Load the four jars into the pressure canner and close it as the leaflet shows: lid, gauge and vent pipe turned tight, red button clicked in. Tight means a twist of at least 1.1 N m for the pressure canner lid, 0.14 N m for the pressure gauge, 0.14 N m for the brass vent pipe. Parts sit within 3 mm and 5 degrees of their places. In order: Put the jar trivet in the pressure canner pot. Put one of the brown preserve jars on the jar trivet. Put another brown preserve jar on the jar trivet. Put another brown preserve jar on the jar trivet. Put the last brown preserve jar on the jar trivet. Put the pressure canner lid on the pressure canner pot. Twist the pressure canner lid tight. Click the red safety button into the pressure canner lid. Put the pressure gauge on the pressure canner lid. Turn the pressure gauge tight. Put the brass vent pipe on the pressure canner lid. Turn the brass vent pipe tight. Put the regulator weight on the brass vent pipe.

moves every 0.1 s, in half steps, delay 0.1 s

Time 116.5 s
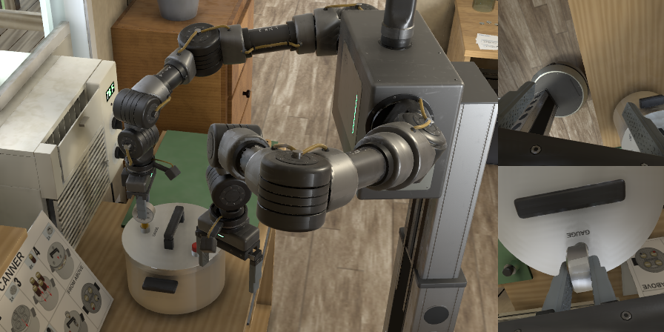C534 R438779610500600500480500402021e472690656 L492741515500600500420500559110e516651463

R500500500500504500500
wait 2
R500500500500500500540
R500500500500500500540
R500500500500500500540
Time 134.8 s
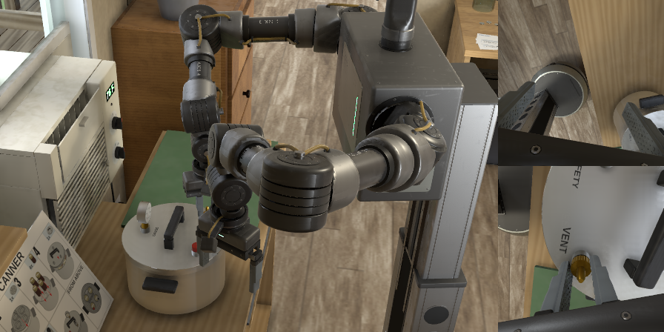C534 R476787619500600500400500492023e471686671 L492741515500600500420500559110e516652463

R500504500500620500500
R500504500500620500500e502520506
R500504500500620500500
R500504500500622500500
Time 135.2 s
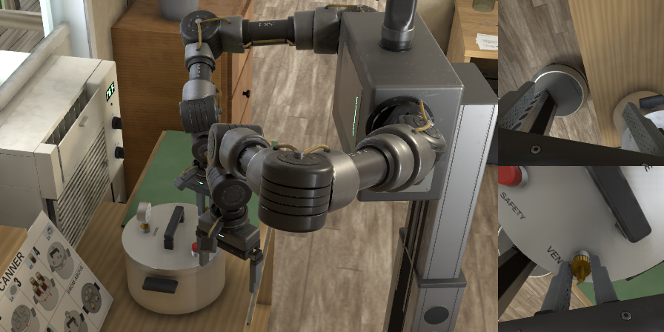C534 R476787619500600500421500562023e472689672 L492741515500600500420500559110e516652463

R500504500500622500500
R500504500500620500500e500504502
R500504500500622500500e500500498
R500504500500622500500
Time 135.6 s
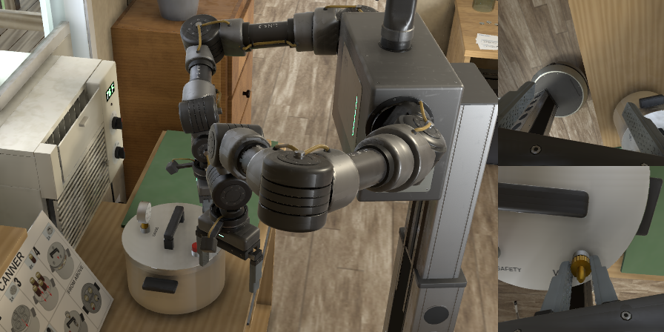C534 R476787619500600500496500600023e472692674 L492741515500600500420500559110e516652463

R500504500500620500500e500500498
R500504500500620500500e498492496
R500504500500622500500
R500504500500620500500e500502504
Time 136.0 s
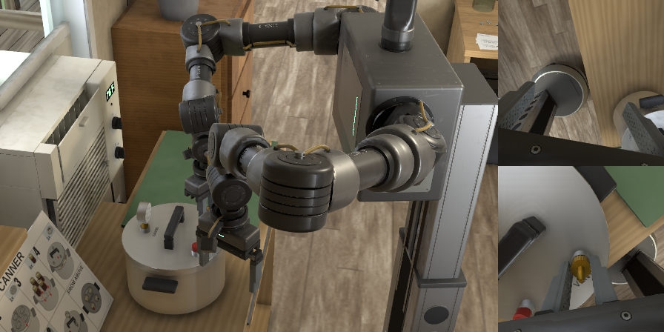C534 R476787619500600500574500568023e472692673 L492741515500600500420500559110e516652463

R500504500500620500500e500498500
R500504500500622500500
R500504500500622500500e500502500
R500504500500620500500e500500498
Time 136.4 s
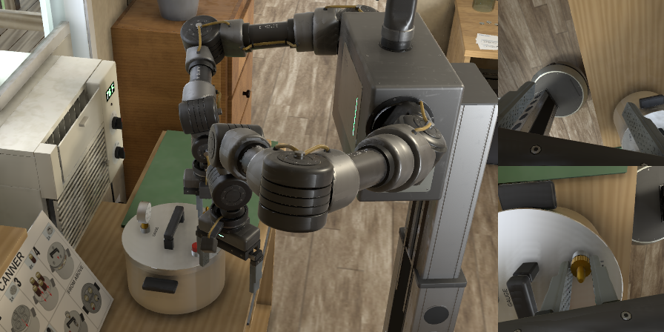C534 R476787619500600500599500488023e472693673 L492741515500600500420500559110e516652463

R500504500500620500500
R500504500498622500500e505522508
R500504500500612500500e502510502
R500504500500572500500
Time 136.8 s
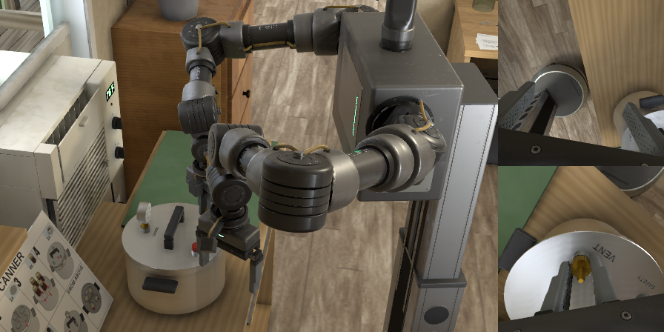C534 R476787619500600500556500417023e473694674 L492741515500600500420500559110e516652463

R500504500500528500500
hold
hold
R500504500500500500515
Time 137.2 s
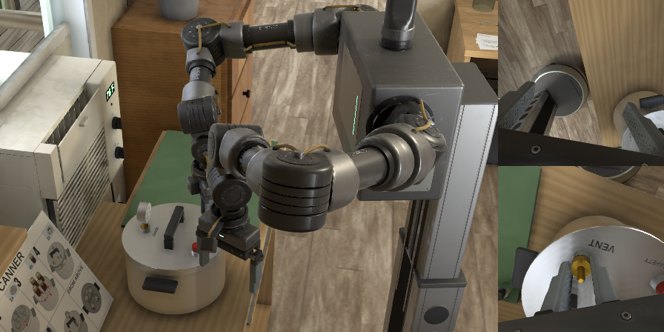C534 R476787619500600500537500407023e473694674 L492741515500600500420500559110e516652463

hold
hold
hold
R500500500500492500500
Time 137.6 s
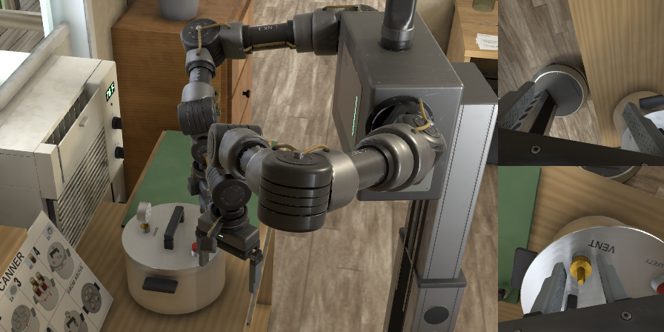C534 R476788619500600500537500407038e473695674 L492741515501600500420500559110e516652463

R502500500500452500500e498488494
R500498500500408500500
R500498500498384500500e495474492
R500500500500380500500
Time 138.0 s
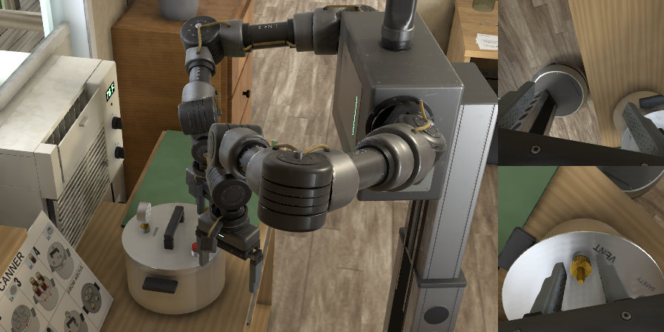C534 R476788619500600500573500432038e472693673 L492741515500600500420500559110e516652463

R500498502500378500500
R500498502500378500500
R500500500500378500500e497476488
R500500500500378500500
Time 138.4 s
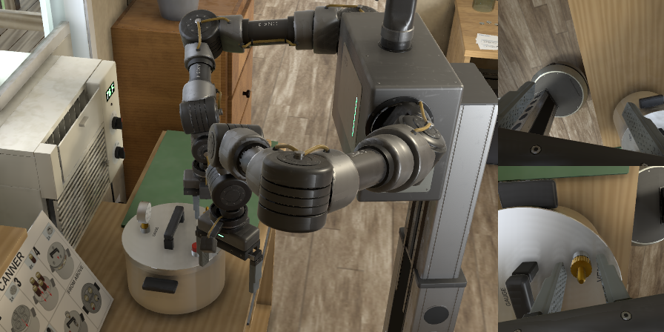C534 R476788619500600500599500513038e472688672 L492741515500600500420500559110e516652463

R500498500500378500500
R500498500500378500500e499476484
R500500500500378500500
R500500500500378500500
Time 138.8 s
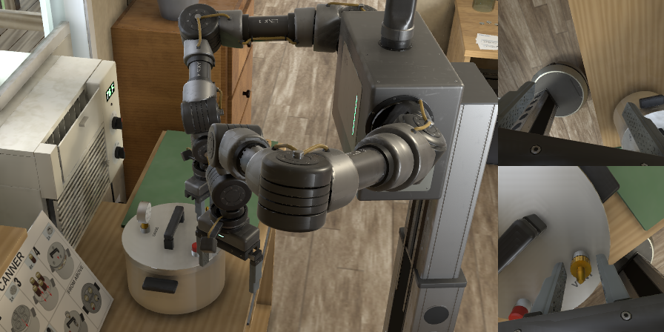C534 R476787619500600500553500585038e471683669 L492741515501600500420500559110e516652463

R502500502500378500500
R500498500498378500500e500490496
R500498500500378500500
R502500500500380500500e498502502
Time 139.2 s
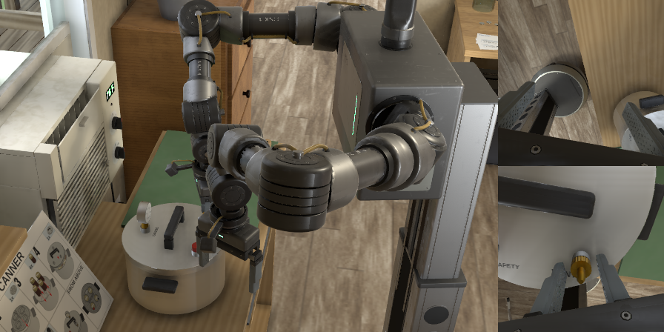C534 R476788619500600500468500595038e471680667 L492741515500600500420500559110e516652463

R500498500500378500500
R500500502500378500500e498500502
R498498500500378500500e498500502
R500500500500378500500
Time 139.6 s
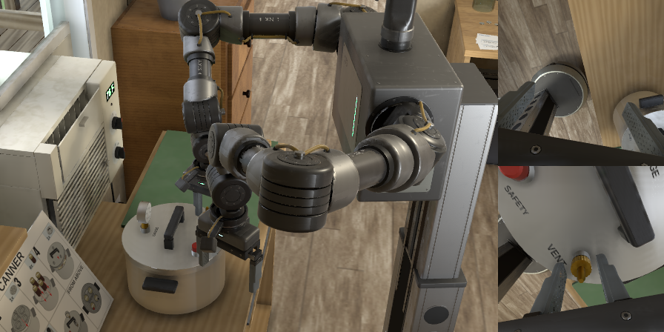C534 R476787619500600500407500536038e471679666 L492741515500600500420500559110e516652463

R500500500500378500500e498504502
R500498500500386500462
R500500502500428500500
R500500500500470500500
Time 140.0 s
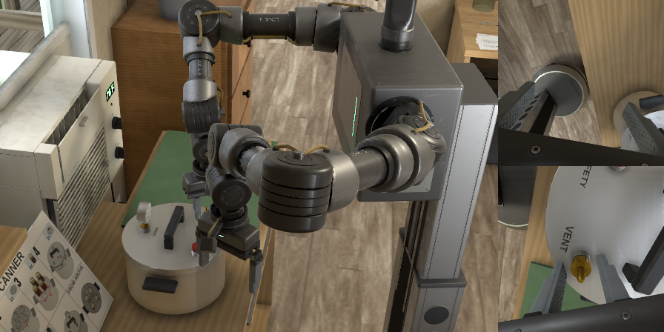C534 R476787619500600500412500453025e471678666 L492741515500600500420500559110e516652463

hold
R500500500500508500500
R500500500500550500500
R500500500500594500500
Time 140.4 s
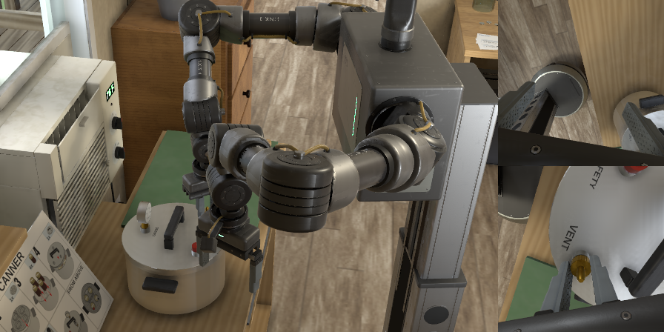C534 R476787619500600500407500463023e471679666 L492741515500600500420500559110e516652463

R500500500500618500500
R500500500500620500500
R500500500500622500500
R500500500500622500500
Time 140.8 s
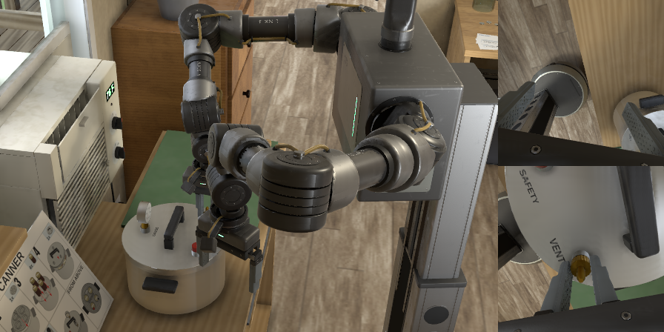C534 R476787619500600500407500537023e471683669 L492741515500600500420500559110e516652463

R500500500500622500500
R500500500500622500500e503522510
R500502500500622500500
R500502500500622500500
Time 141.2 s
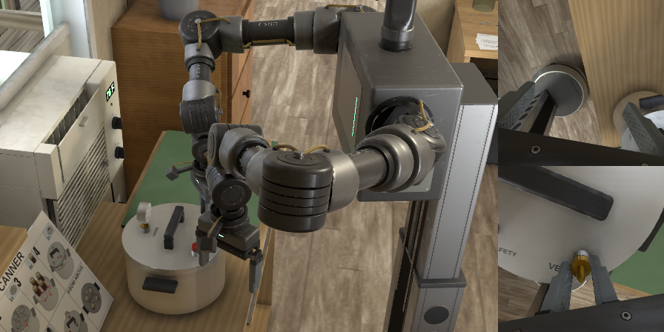C534 R476787619500600500469500595023e472689672 L492741515500600500420500559110e516652463

R500502500500620500500e503518508
R500502500500620500500e502510502
R500502500500620500500e500498496
R500502500500622500500
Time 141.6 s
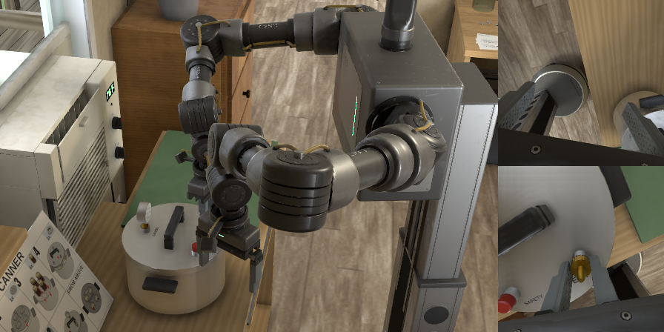C534 R476787619500600500563500578023e472692673 L492741515500600500420500559110e516652463

R500502500500622500500e500502500
R500502500500622500500e500496496
R500502500500620500500
R500502500500620500500e500502498
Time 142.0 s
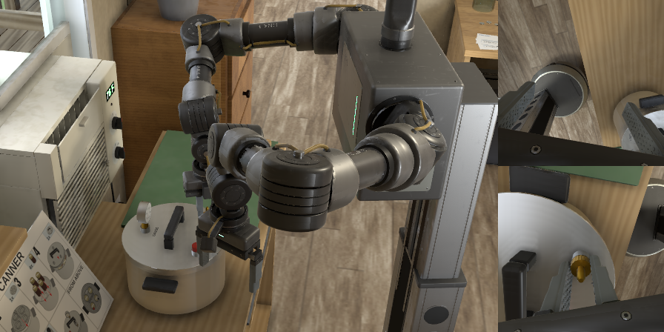C534 R476787619500600500599500512023e472692673 L492741515500600500420500559110e516652463

R500502500500622500500e498492498
R500502500500622500500
R500502500500622500500
R500502500500612500500
